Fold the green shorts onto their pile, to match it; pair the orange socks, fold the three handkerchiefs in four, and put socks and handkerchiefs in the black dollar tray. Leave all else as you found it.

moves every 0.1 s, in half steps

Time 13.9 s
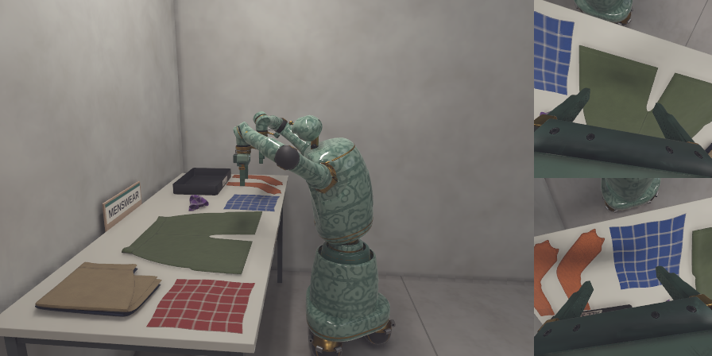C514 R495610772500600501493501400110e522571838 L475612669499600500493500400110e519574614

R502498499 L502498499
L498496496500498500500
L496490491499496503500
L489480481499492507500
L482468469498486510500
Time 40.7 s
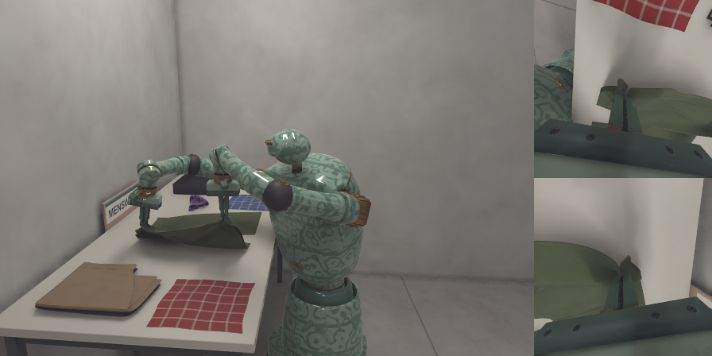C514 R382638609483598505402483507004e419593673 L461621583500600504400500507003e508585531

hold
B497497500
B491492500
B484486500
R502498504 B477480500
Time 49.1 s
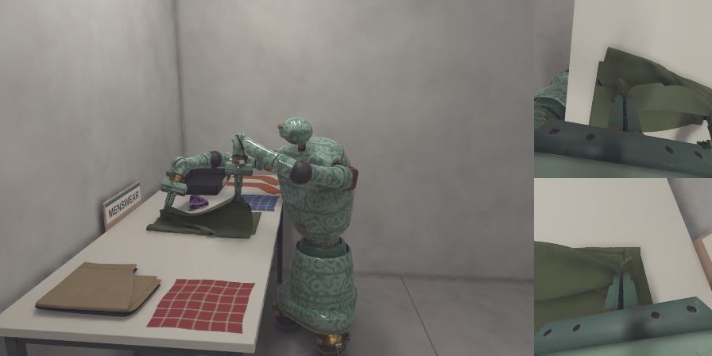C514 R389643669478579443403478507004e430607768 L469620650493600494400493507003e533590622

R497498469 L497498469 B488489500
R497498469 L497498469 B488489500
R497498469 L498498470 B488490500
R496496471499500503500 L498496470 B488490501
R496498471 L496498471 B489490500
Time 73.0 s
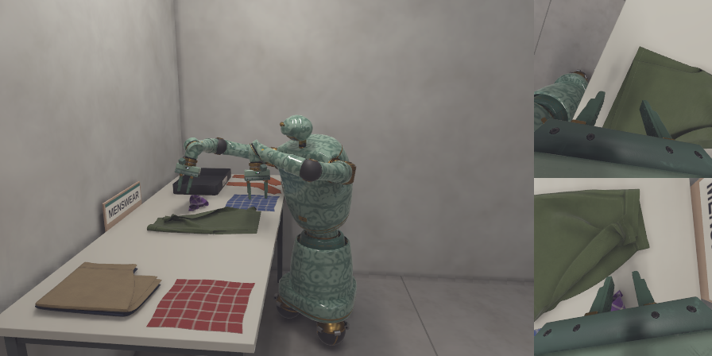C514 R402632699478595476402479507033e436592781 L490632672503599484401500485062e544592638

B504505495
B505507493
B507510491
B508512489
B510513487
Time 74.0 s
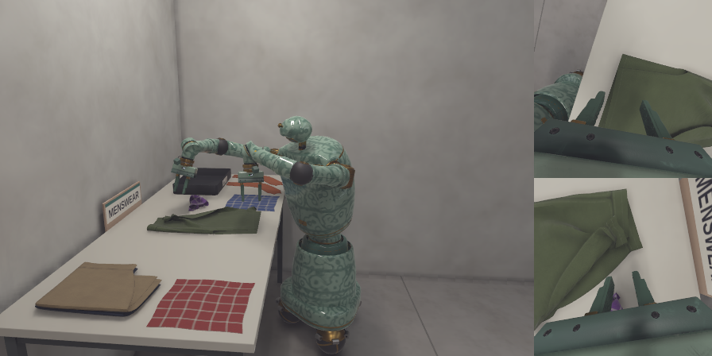C514 R398632699476595478404479516033e438592777 L482633664501599483400500494062e534592626

B516522479
B517523478
B518524477
B518524477
B518525476
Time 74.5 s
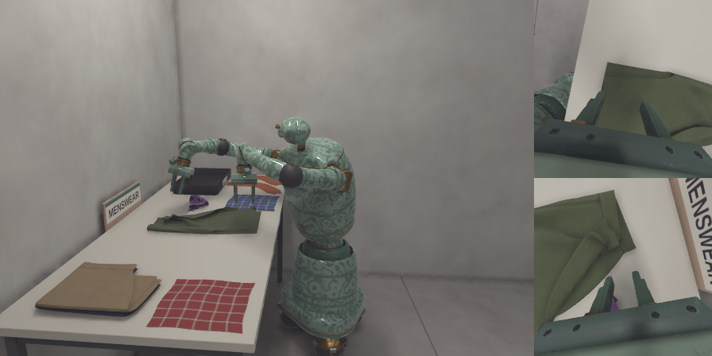C514 R393632698474595480405479524033e440592774 L475633656500599484400500502062e523592614

B519525476
B519525476
B518525477
B518524477
B517524477
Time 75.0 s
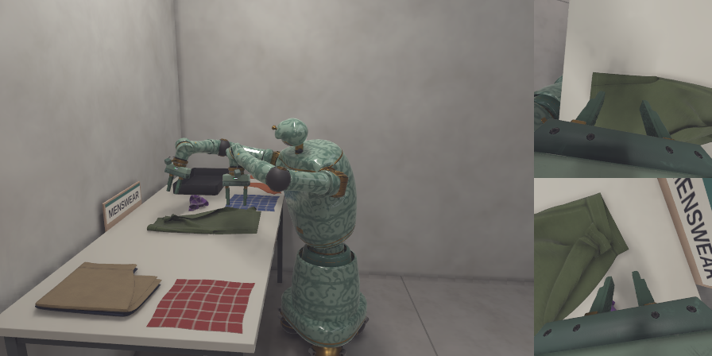C514 R389632699473595483408479532033e442592769 L466632650498599484401500511062e511592604

B517523477
B516522478
B516521480
B515520482
B513519483
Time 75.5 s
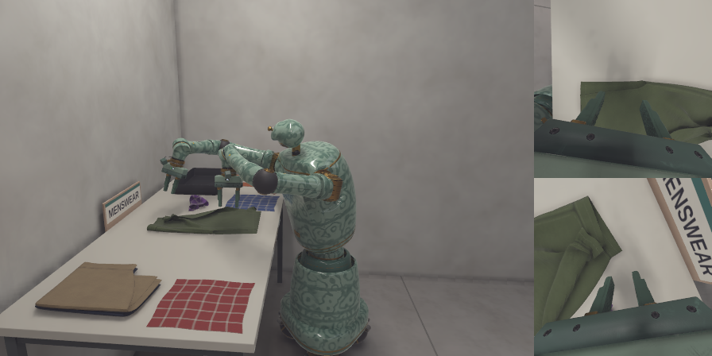C514 R385632699471595485410479539033e444592766 L458633644497599484402500519062e499592595

B512517484
B511515485
B510513487
B508511489
B507510491
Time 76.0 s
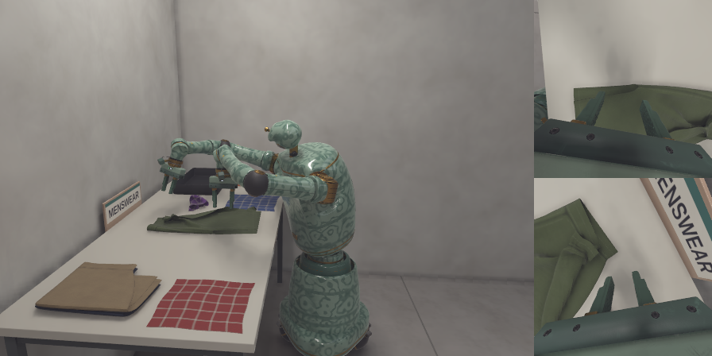C514 R382632700471595486412479543033e444592763 L453633642496599484403500523062e491592590

B505508493
B504505495
B502503497
hold
hold
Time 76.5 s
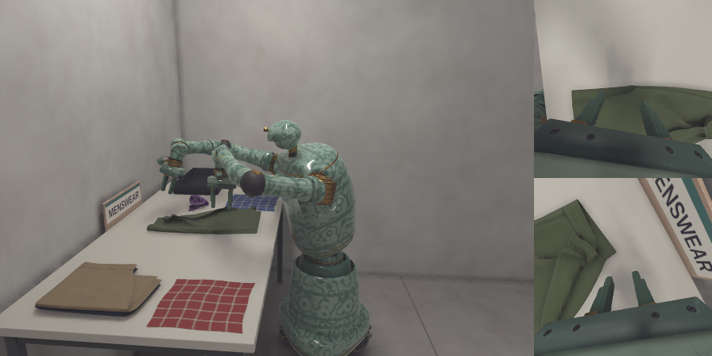C514 R382632700471595487413479545033e445592762 L452633641496599484403500525062e488592588

hold
hold
R502498495
R503498488502498499500
R505498478506496499500
R507500466509494500500
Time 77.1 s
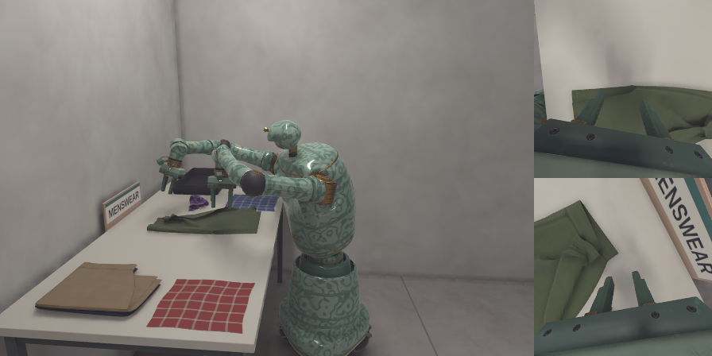C514 R382632698471595488412479543033e444591760 L452633641496599484403500525062e489592588

R508500455511492500500
R511502447513490499500
R513506441514488498500
R512508440516488497500
R510510440519488498500
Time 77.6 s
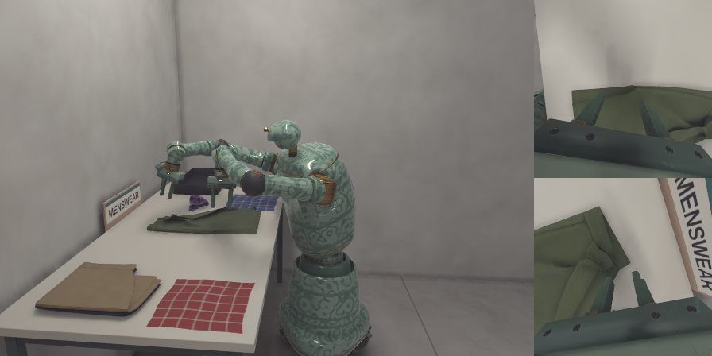C514 R385634684474596497408476532033e442588743 L452633641496599484403500525062e489592588

R510512445519486498503
R509514452517486499500
R506516460517486499500
R506518469519488498500
R506520473516488497500
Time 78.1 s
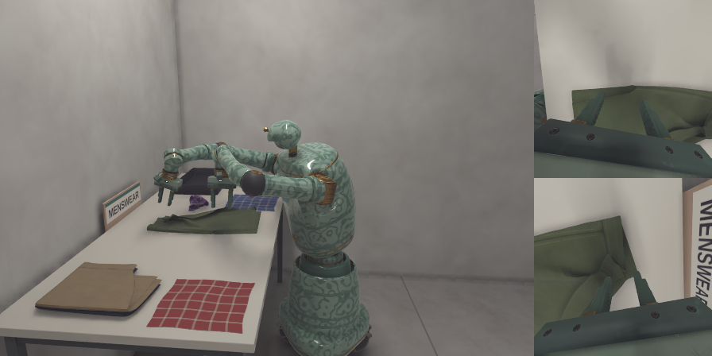C514 R387638672475596511405474516036e444589723 L452633641496599484403500525062e489592588

R504528479513490499500
R503538481509494500500
R502546486507496501500
R502546490506498499500
R502540495504498500500
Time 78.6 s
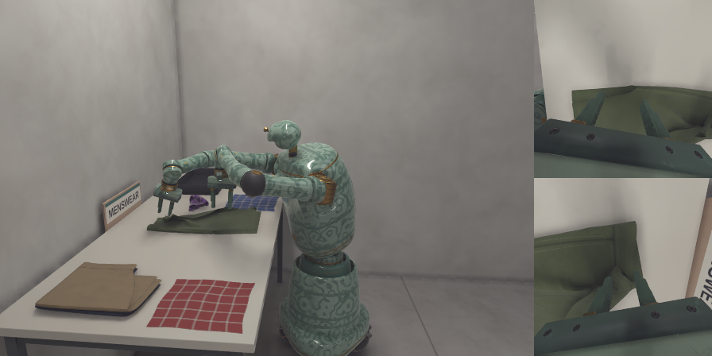C514 R387649667476595518404474508036e446595714 L452633641496599484403500525062e489592588

R501532497503498501500
R500522500
R500514500502500499500
R502506499
hold
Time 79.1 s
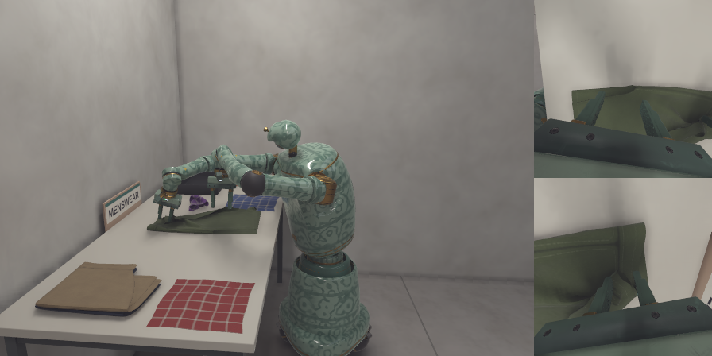C514 R387655666476595519404474507036e446599712 L452633641496599484403500525062e489592588

hold
hold
hold
R502500499499500498500
R502502499498498496500
R502504499497498493500
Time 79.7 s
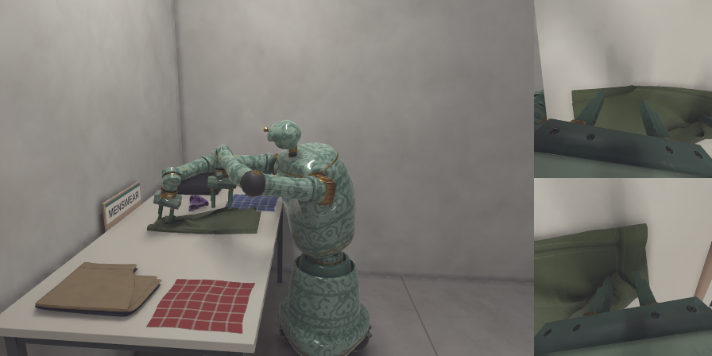C514 R387655666478596518403476506036e446599712 L452633641496599484403500525062e489592588

R501504502494500492500
R503506501493500490500
R501508502495500489500
R502508499495498489500
R502508499495498489500
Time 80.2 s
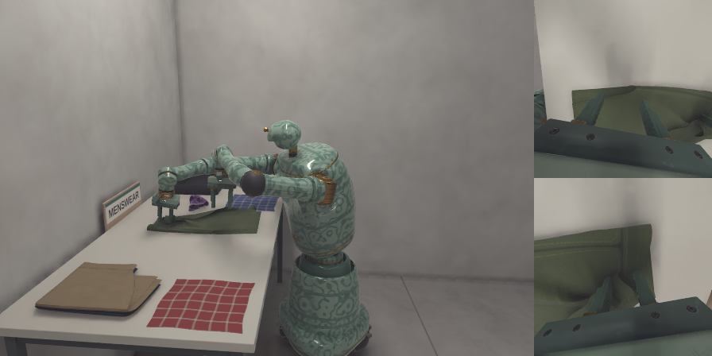C514 R387657666487598513401486507036e446602710 L452633641496599484403500525062e489592588

R502506499495500489500
R502504499496500491500
R502502499
R501500502499500498500
hold
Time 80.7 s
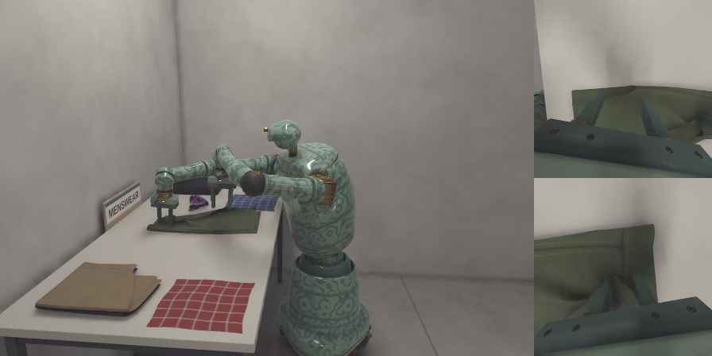C514 R387658666493599510401493507036e449605704 L452633641496599484403500525062e489592588

hold
hold
R504498498500500500492
R506498499500500500485
R507498501
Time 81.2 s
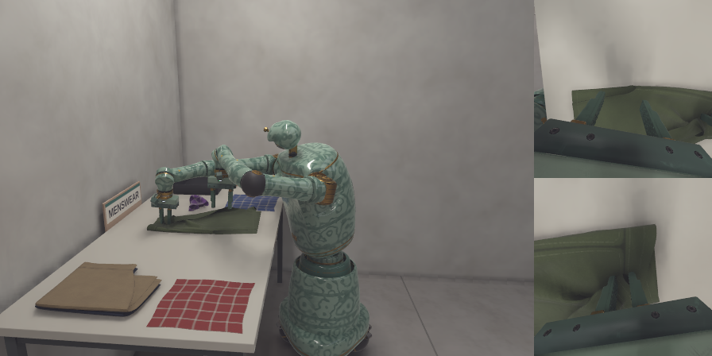C514 R388658666493599511401493507021e448604705 L452633641496599484403500525062e489592588

R507500501500500500490
R508500499500500500490
R508500499500500500497
R506498499
R507498501500500500495
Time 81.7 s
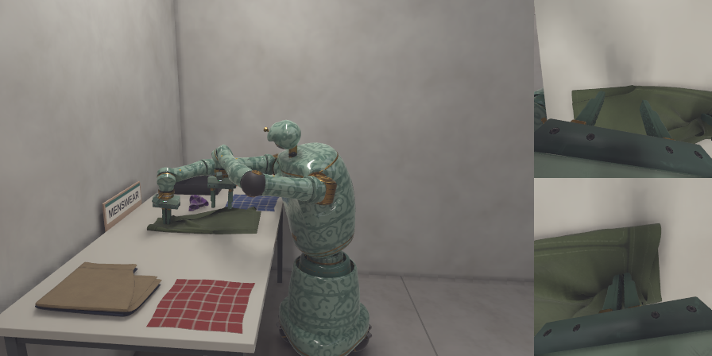C514 R389658666493599511401492507002e447603709 L452633641496599484403500525062e489592588

R507500501
R507500501
hold
hold
hold
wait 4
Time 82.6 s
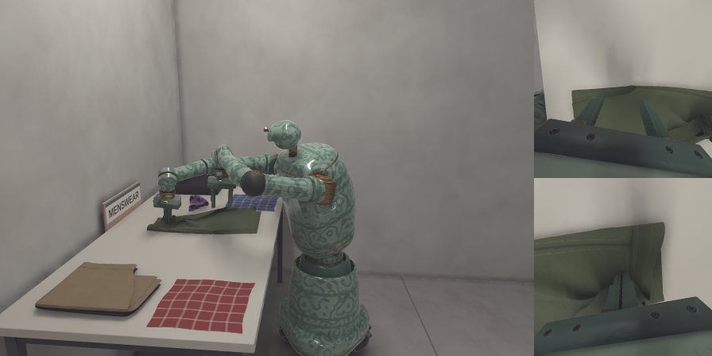C514 R390659666493599511401492507002e446602711 L452633641496599484403500525062e489592588

R502496499498500501500
R500492500496500500500
R499484503492498501500
R499478503490498502500
R500472504486500504500
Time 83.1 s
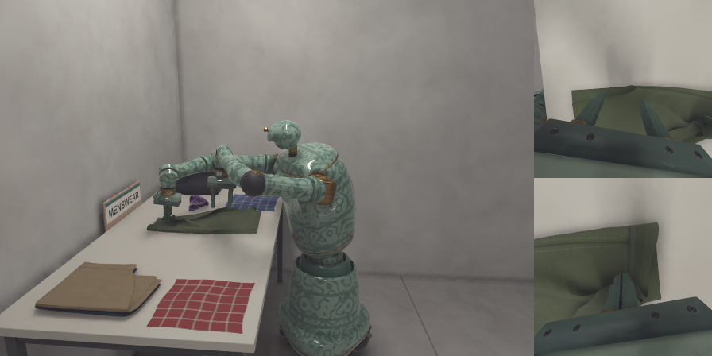C514 R390655666492600505401491506002e444600716 L452633641496599484403500525062e489592588

R498468505482498504500
R495466509478498505500
R495468513478498505500
R494476516478498505500
R492484517478498505500
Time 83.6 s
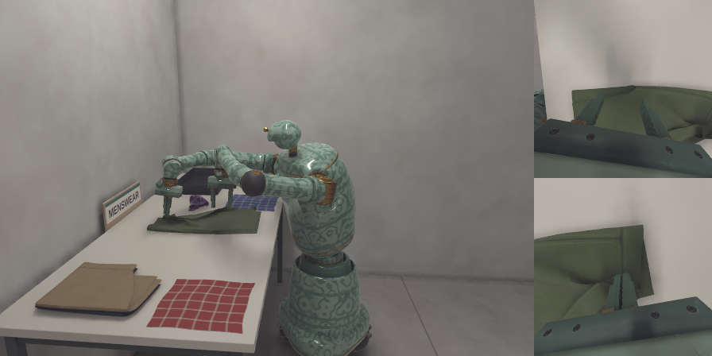C514 R388648669486598486401487507002e441597732 L452633641496599484403500525062e489592588

R491492519477498504500
R491496524478498501500
R489498529478498501500
R488500532479496503500
R487500534479496503500
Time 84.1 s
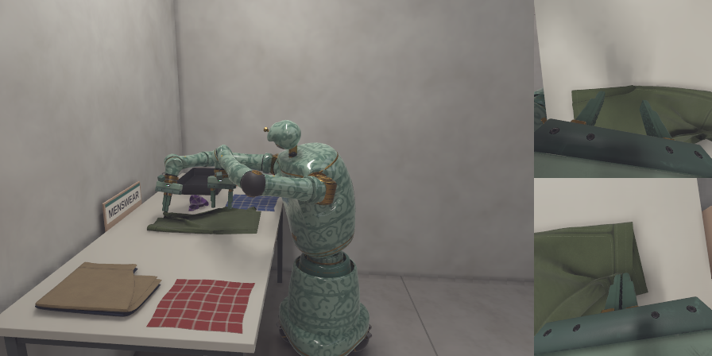C514 R385647676485593467401486507002e440602748 L452633641496599484403500525062e489592588

R485500535480498500500
R483500536480498500500
R484500538479498503500
R487498534479498503500
R490500531478496501500
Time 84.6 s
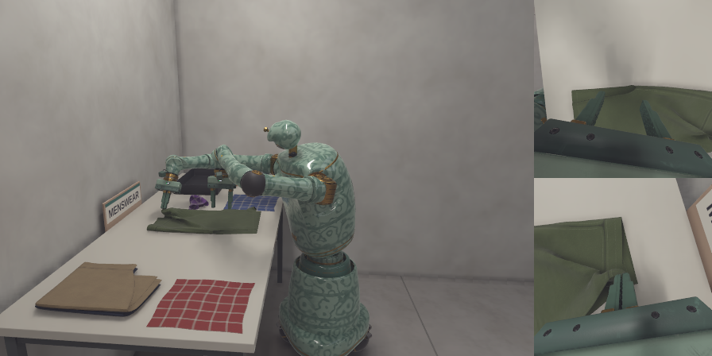C514 R381647685485585450401486507002e442608761 L452633641496599484403500525062e489592588

R491504528478496499500
R491508528478498499500
R490514526478498499500
R492518526478498499500
R493520523478498501500
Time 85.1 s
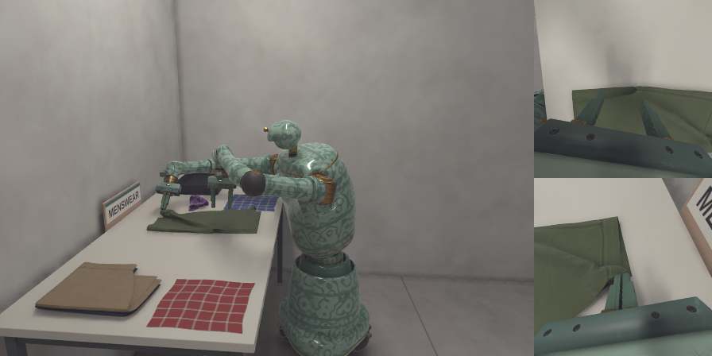C514 R378651692487573433401489507002e445616769 L452633641496599484403500525062e489592588

R495520522480498500500
R497516517484498498500
R497512512487500499500
R499508507492500501500
R500506504496500500500
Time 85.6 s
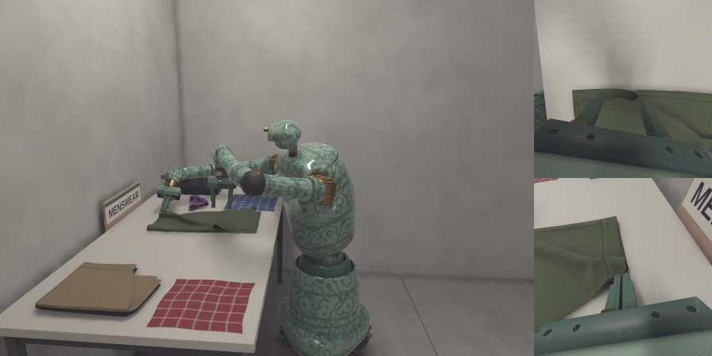C514 R377655696488564424401489507002e448622773 L452633641496599484403500525062e489592588

hold
hold
hold
R502500504
R502500505
R502502510
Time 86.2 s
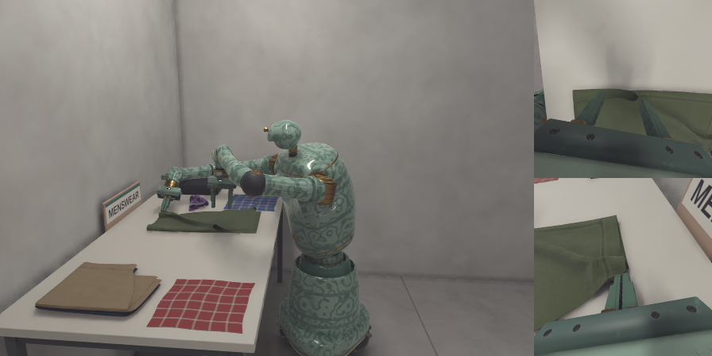C514 R377655696488564424401490507002e448623773 L452633641496599484403500525062e489592588

R504504514499498498500
R505506515
R504506518501500497500
R506506517
R505504515
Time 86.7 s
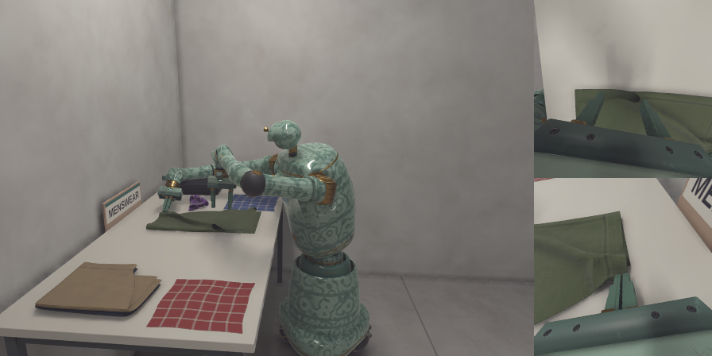C514 R378657700490564424401492507002e449623775 L452633641496599484403500525062e489592588

R502504510499500498500
R501502506
R502500504
hold
hold
hold
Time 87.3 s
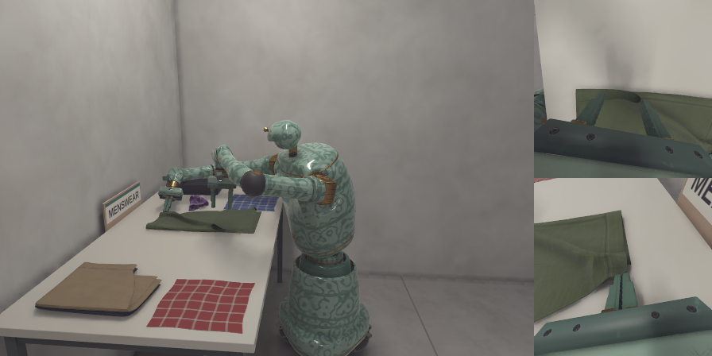C514 R378657702490564424400493507002e449623776 L452633641496599484403500525062e489592588

R500500500500500500520
hold
hold
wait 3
R502492505500500500503
R503484512502500499507
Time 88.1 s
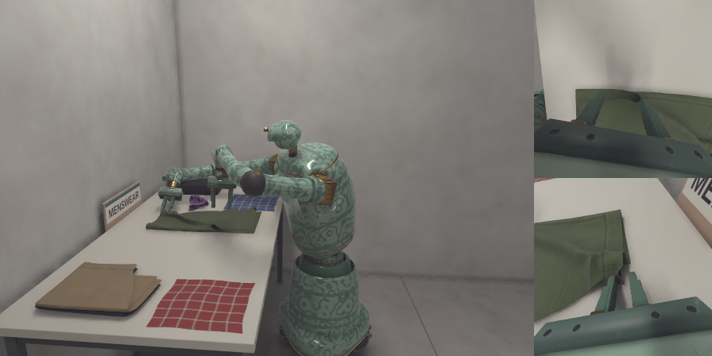C514 R378657702490564424400493507025e449623776 L452633641496599484403500525062e489592588

R503468516504500500500
R507456515506502499509
R518444510513502499500
R532436503519500498507
R541442499522500499500
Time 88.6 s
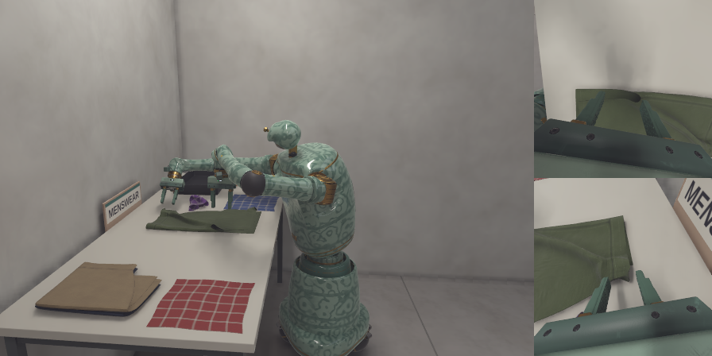C514 R382646705490571430400493507045e450616779 L452633641496599484403500525062e489592588

R549456497521502497503
R553468500515502495500
R556474499511500495503
R561478499511498495500
R565482499511498495503
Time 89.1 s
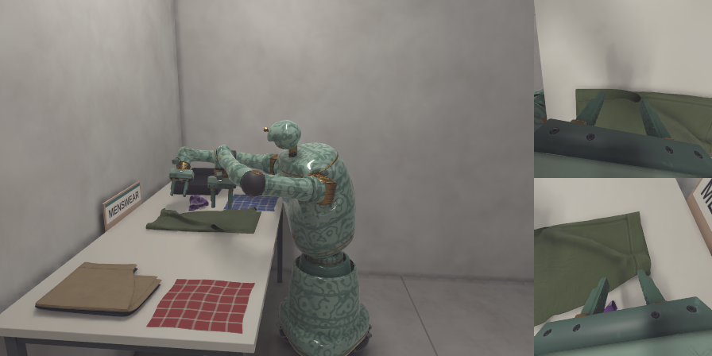C514 R396637705492581441400495507051e453609785 L452633641496599484403500525062e489592588

R568484500511500495500
R573486502510500493504
R580486501508500494500
R582490502509500496500
R578494502509500496500
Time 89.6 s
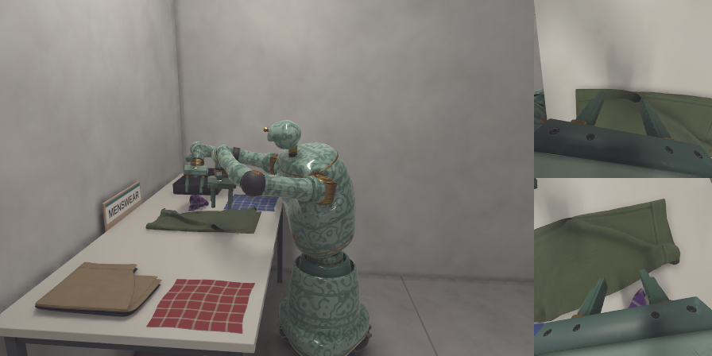C514 R415634706494586449400498508058e458606791 L452633641496599484403500525062e489592588

R571496501508498494503
R553496500
R533498500503498497500
R516498502502500499500
hold
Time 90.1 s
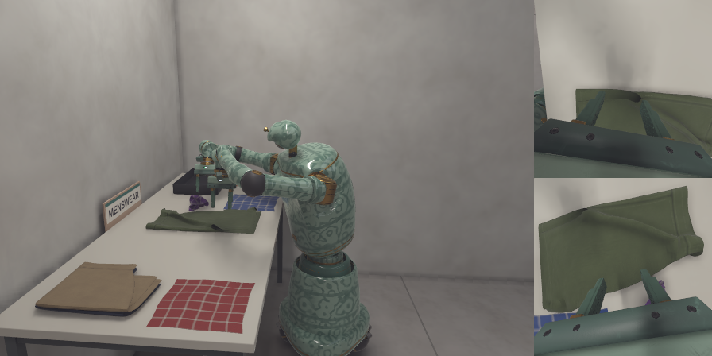C514 R427634706496588454400500507061e461606794 L452633641496599484403500525062e489592588

R502498499
hold
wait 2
R504500500 L497500503
R510502498 L494502507
R519504498 L489506514498498501500
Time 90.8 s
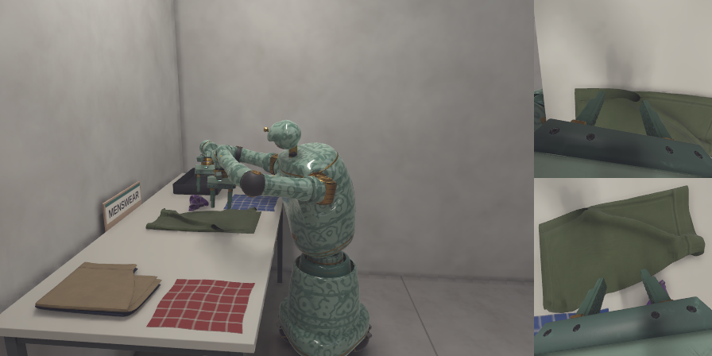C514 R428634706496589454400500507061e461606794 L451633642496599484403500525062e488592589

R525506497497502499500 L480510520496496502500
R532512494 L474516525496494502500
R537518494497502499500 L472522530496492502500
R539522493498504501500 L470528531496492502500
R537526494497504499503 L472530530496492502500
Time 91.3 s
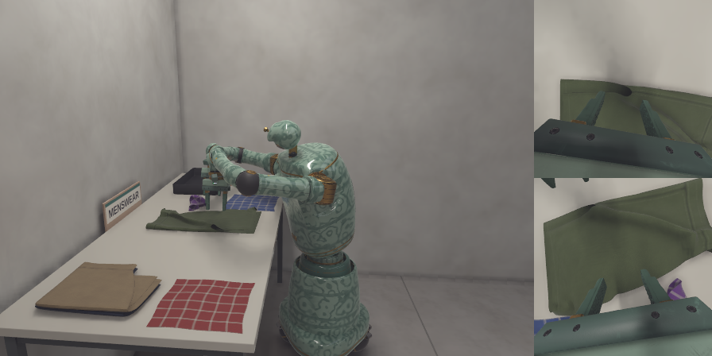C514 R436638704495588452400500510061e463608797 L444638648497598480402500519062e483594598

R532528494497502499500 L476532524496494502500
R527532497497502499500 L480536520495494502503
R521534497 L484536518496494502500
R517536499498502501500 L489538514496494502500
R513538499 L491540509e493538514
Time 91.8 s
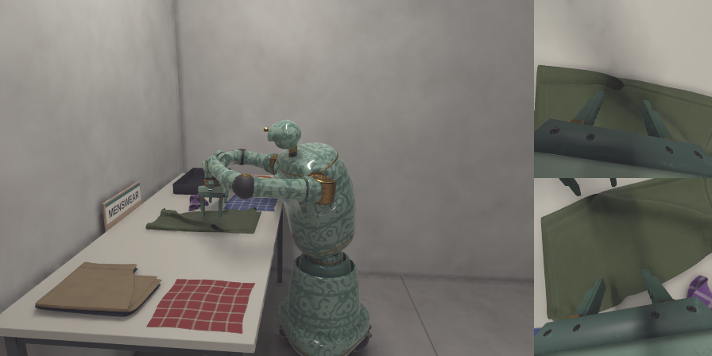C514 R442647703494587451401500512064e466611799 L439648653498597476401501513065e480600607

R511540500 L493540510
R507538501 L496536506
R504532500 L499530503
R503520501 L501520502
R503512501 L501512502
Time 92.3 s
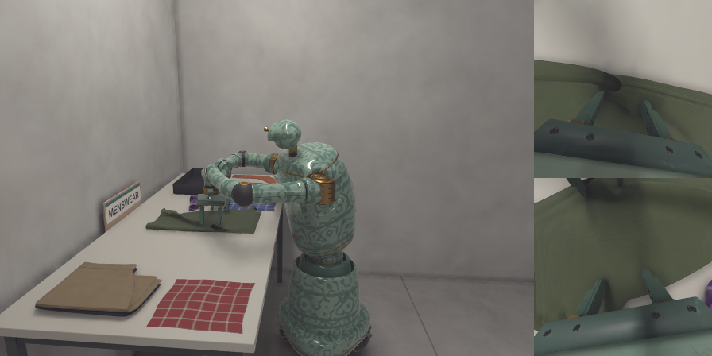C514 R444656703494587450401500512064e467613800 L438657655497597476401500512065e479608608

hold
L500500500500500500497
hold
hold
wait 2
R502500499 L503500501
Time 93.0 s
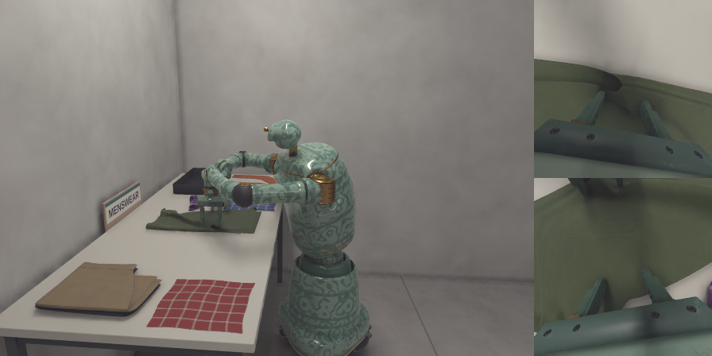C514 R444657703494587450401500512064e467614800 L438658655497597476401500512062e479608608

R502504499 L503504501501500502503
R502506499
R502504499 L500504500500500500497
R502504499 L500506500
R500504500 L501506502
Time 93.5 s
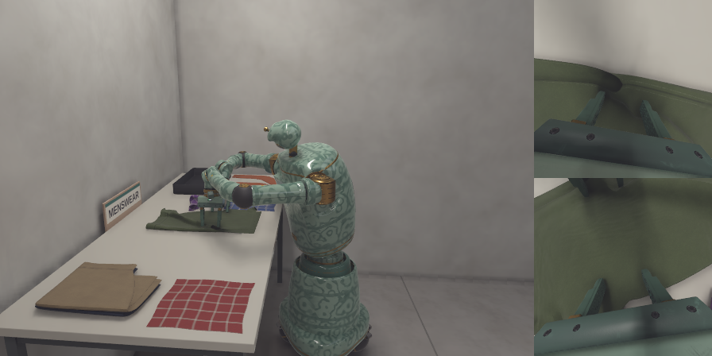C514 R444659703494587450401500512064e467614800 L438659655497597476401500512062e479610608

R499506498 L503506501
R502506499 L503504501
R502504499 L501504502
R502504499 L501506502500500500503
R502506499 L501506502
